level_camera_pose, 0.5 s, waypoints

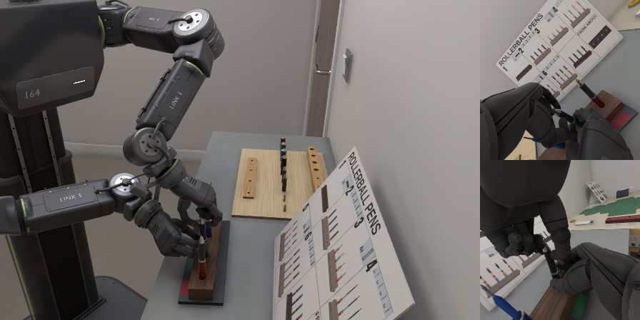R -67 543 653, 83 53 17, 20 0 -98, 8, tips 12 28 105, 20 49 105, 5 49 105, -8 36 47, -18 35 43. L -68 500 655, 8 100 2, -99 7 15, 8, tips 15 -25 90, 15 -55 92, 5 -36 62, -8 -33 55, -18 -33 49. Base. Camera 616, 1 46 89, 100 -2 0
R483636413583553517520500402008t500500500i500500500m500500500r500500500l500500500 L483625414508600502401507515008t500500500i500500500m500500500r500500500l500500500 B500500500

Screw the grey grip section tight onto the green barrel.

R483636413583553517520500402000t500517494i499492497m499491496 L483625414508599506405509469007t500498500i500503500l500500501
